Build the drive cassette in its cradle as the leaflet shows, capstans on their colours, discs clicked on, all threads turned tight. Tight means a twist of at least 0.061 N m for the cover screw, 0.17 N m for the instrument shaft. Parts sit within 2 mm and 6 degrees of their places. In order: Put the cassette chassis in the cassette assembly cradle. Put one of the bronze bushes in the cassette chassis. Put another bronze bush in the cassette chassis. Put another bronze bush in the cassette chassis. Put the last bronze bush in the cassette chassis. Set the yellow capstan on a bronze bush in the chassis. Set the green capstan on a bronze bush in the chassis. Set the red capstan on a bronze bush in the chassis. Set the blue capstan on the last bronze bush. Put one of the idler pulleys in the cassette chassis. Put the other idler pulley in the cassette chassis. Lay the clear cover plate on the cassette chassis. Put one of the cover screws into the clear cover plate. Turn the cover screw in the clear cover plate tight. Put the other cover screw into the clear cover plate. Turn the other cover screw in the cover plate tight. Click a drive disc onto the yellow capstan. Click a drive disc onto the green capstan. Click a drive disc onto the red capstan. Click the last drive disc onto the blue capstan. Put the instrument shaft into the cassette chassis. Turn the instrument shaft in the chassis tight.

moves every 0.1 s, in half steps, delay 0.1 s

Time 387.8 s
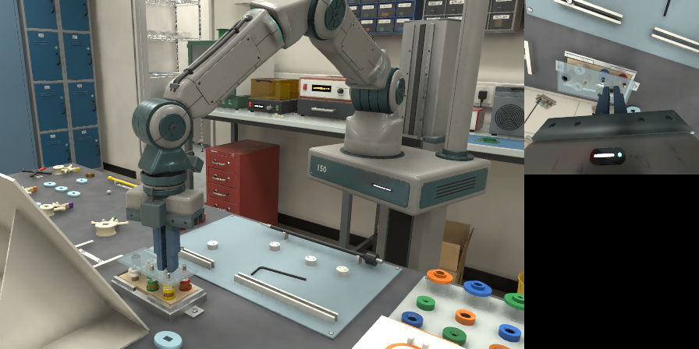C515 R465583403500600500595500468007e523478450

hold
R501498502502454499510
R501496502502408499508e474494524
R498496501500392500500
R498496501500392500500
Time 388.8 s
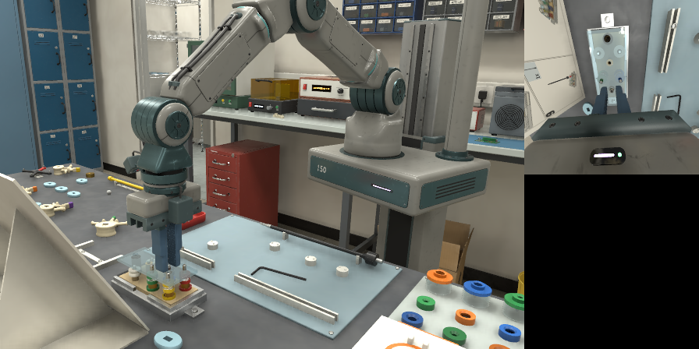C515 R465583403500600500552500586015e515476458

R500500500502392499500
R500500500503392501500
R500500500500392500500
R500498500500392500500e474506526
R499500503500392500500
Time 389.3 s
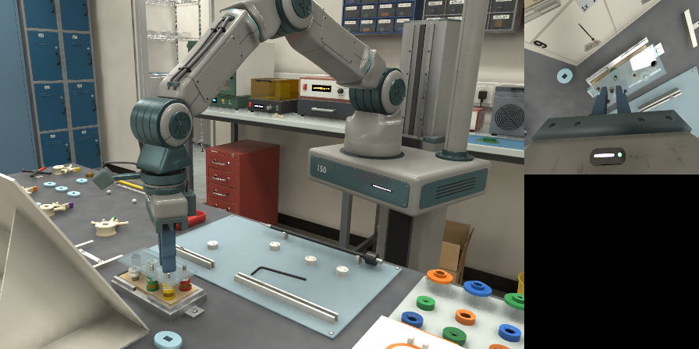C515 R465583403500600500453500588015e509478464

R500500500500392500500
R502500499500392500500
R500500500500392500500
R498502501500392500500
R498500501501392502500
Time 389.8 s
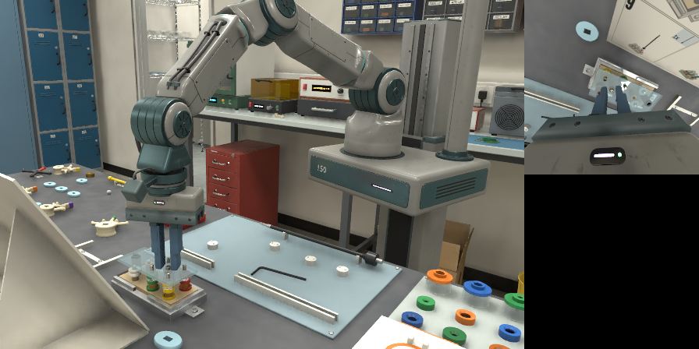C515 R465583403500600500400500505015e502480470

R501500502501392502500
R503502501502392499500
R500502500502392499500e477522520
R499502498500392500500
R498502501500398500500
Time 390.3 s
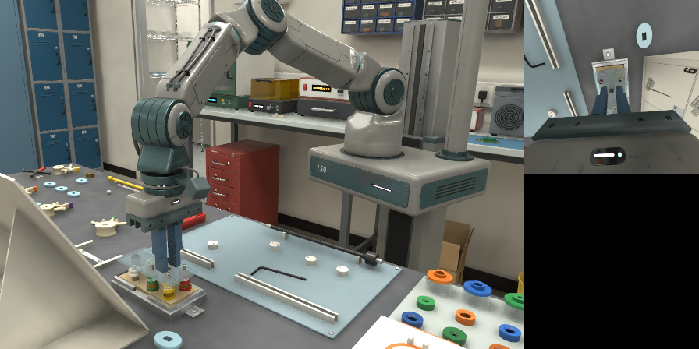C515 R465583403500600500444500417015e497484475

R500500500500436500500
hold
hold
hold
R500500500500546500485
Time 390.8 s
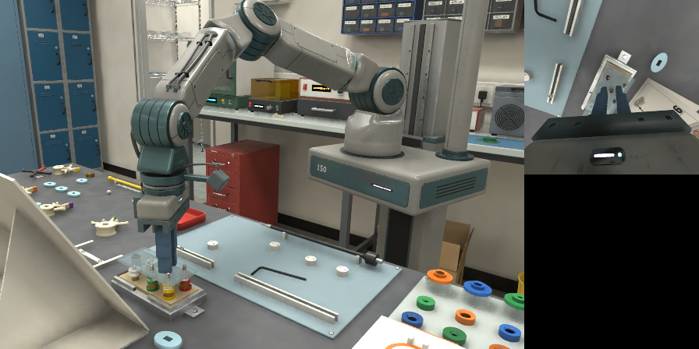C515 R465583403500600500490500400015e495487477

R500500500500592500500
R500500500498608501500
R500498500498608501500
R500498500500608500500
R500498500500608500500e514490485
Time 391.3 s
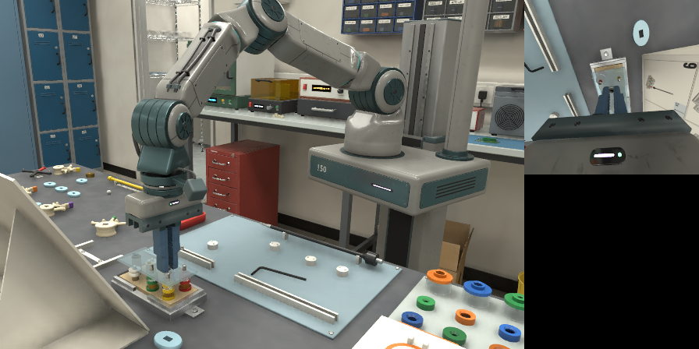C515 R465583403500600500425500434007e499483473

R500500500500608500500
R500500500498608501500
R500500500498608501500
R500500500500608500500
R499500498500608500500
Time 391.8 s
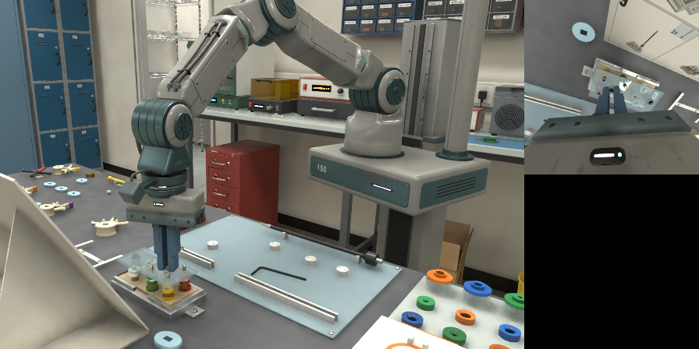C515 R465583403500600500405500531007e504480469

R499500498500608500500
R497500499498608501500
R497500499498608501500
R498500501498610501500
R498500501500610500500
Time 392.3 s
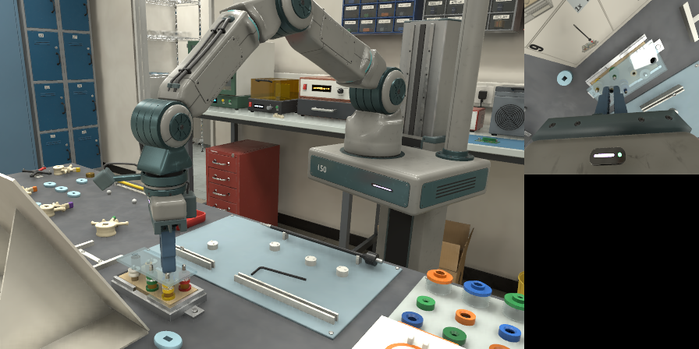C515 R465583403500600500477500597007e510478462

R498500501500608500500
R498500501500608500500e520500482
R498500501500608500500
R499500503500608500500
R499500503500608500500
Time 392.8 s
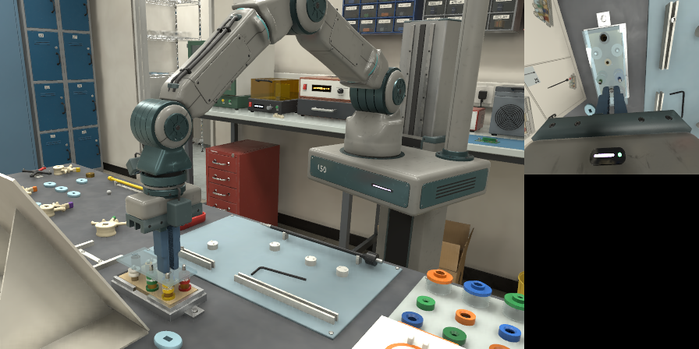C515 R465583403500600500572500569007e516477457

R499500503501608502500
R499500503503608501500
R499500503500600500500
R501500502500562500500
hold
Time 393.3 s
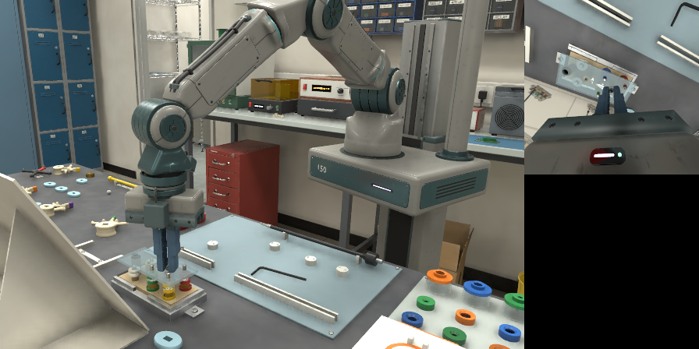C515 R465584403500600500597500476007e523478451

hold
R501500502500500500500
hold
R501500502502494499510
R500498500502456499508
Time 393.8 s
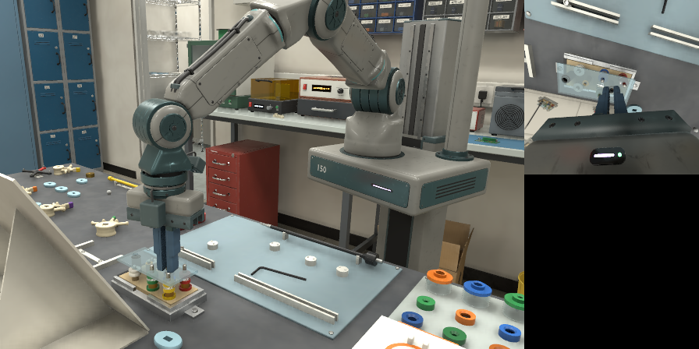C515 R465584403500600500594500467007e523478450

R500496500500418500500
R498496501500402500500
R500498500500398500500e474494524
R500498500500398500500
R500498500500398500500
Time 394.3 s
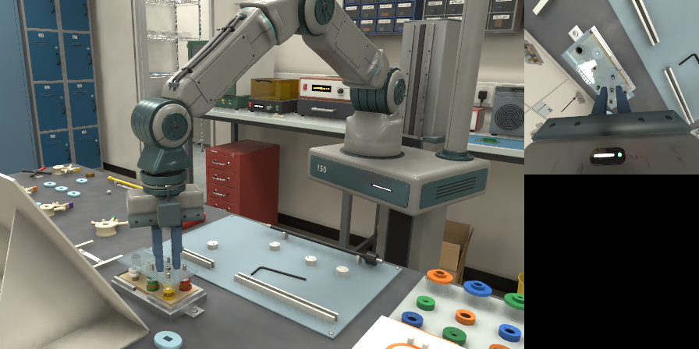C515 R465583403500600500589500545015e519477454

R500500500500398500500
R500500500500398500500
R498500501500400500500
R500500500500400500500
R500500500500398500500
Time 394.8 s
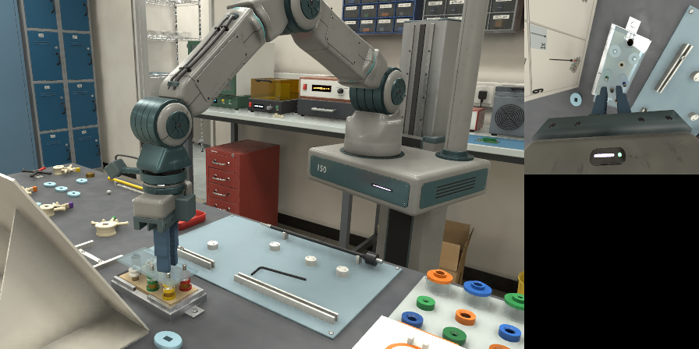C515 R465583403500600500514500599015e513477460

R501500502500398500500e473506522
R499500503503398501500
R500500500501398502500
R500500500500400500500
R500500500502400499500
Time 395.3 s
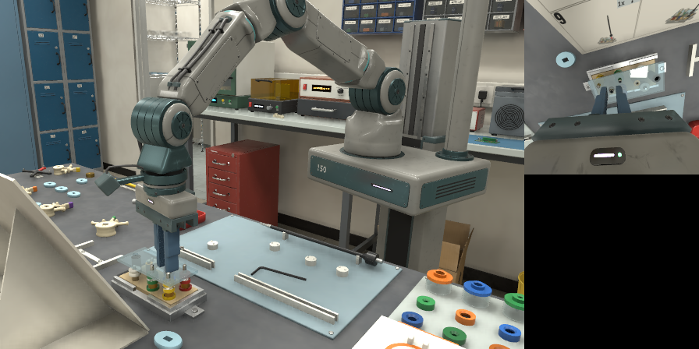C515 R465583403499600500426500567015e507478465

R500500500500398500500
R500500500500398500500
R499500503500398500500e476514523
R500502500500398500500
R500502500502400499500
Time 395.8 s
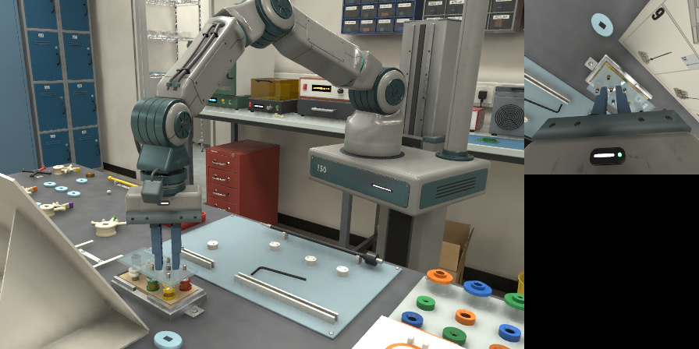C515 R465583403500600500403500477015e501481471

R500502500502400499500
R500500500500398500500
R500500500498404501500
R500500500500442500500
R500500500500480500500
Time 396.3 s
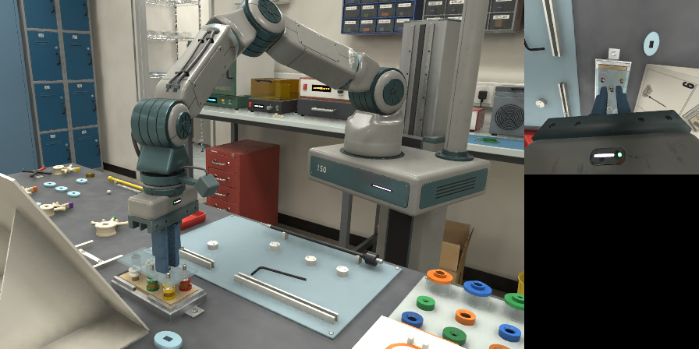C515 R465583403500600500458500409015e497485475

hold
hold
R500500500500544500485
R500500500500586500500e510490490
R500500500500600500500
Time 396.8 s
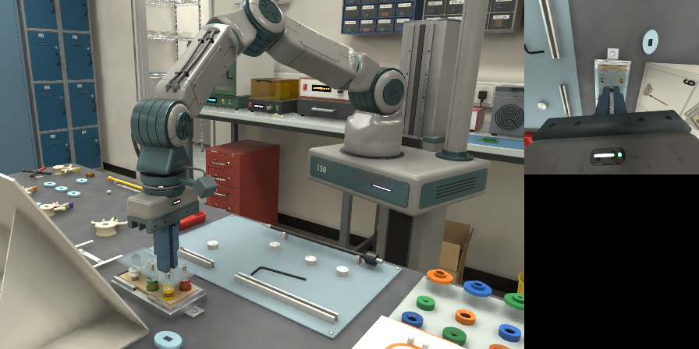C515 R465583403500600500442500419007e497485475

R500500500500602500500
R500500500500602500500
R500500500500600500500
R500500500500600500500
R500500500500602500500
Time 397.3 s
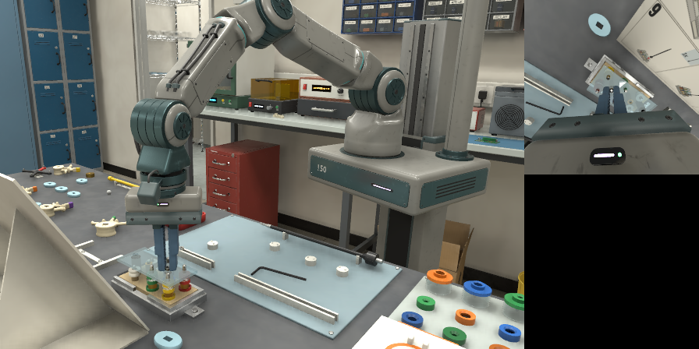C515 R465583403500600500400500501006e502481470

R499502498500602500500
R499502498498602501500
R499502498498600501500e517492486
R499502498500600500500
R497502499500602500500
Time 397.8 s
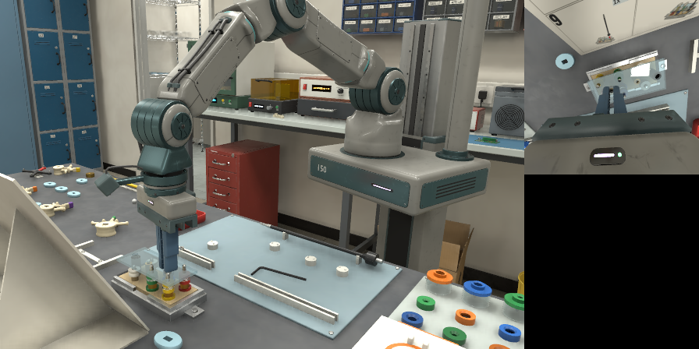C515 R465583403500600500444500583007e507478465

R498502501500602500500
R500502500500602500500
R500502500500594500500
R500502500500558500500
R500502500500520500500
